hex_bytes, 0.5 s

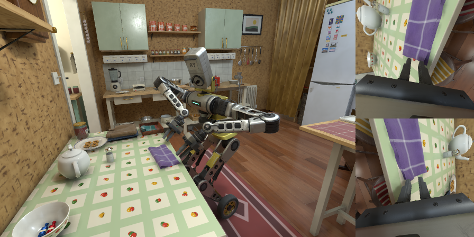R -94 464 1015, -61 66 -44, -62 -74 -25, 20. L -6 464 801, -74 66 -12, 62 74 25, 20. Base. Camera 1268, -1 31 95, 100 4 0

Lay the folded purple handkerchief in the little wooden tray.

80A81F7D58407B48B2D1B7CE7E07907C08367DED1E800800800
